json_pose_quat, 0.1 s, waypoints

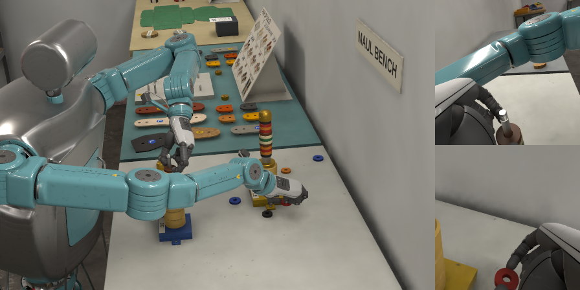R 648 170 27, -9 49 -87, 98 21 2, 14, tips 18 26 107, 18 66 108, 6 44 65. L 376 35 178, -32 -38 -86, -75 66 -2, 18, tips 17 -23 107, 17 -68 109, 7 -45 64. Base. Camera 844 -1277 902, -23 87 -43, 97 23 -5
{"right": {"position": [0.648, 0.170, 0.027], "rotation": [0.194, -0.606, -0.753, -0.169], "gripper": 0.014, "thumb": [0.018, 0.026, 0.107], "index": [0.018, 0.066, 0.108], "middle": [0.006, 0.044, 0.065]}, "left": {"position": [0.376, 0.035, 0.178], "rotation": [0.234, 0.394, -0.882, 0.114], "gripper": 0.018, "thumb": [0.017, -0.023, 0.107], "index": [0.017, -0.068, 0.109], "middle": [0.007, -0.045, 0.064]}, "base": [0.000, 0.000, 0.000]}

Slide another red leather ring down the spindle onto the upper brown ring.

{"right": {"position": [0.610, 0.144, 0.061], "rotation": [0.196, -0.606, -0.752, -0.167], "gripper": 0.000, "thumb": [0.018, 0.030, 0.105], "index": [0.019, 0.059, 0.105], "middle": [0.006, 0.044, 0.063]}, "left": {"position": [0.385, 0.052, 0.167], "rotation": [0.232, 0.398, -0.880, 0.112], "gripper": 0.030, "thumb": [0.015, -0.014, 0.109], "index": [0.015, -0.079, 0.109], "middle": [0.007, -0.044, 0.069]}, "base": [0.001, 0.000, 0.000]}
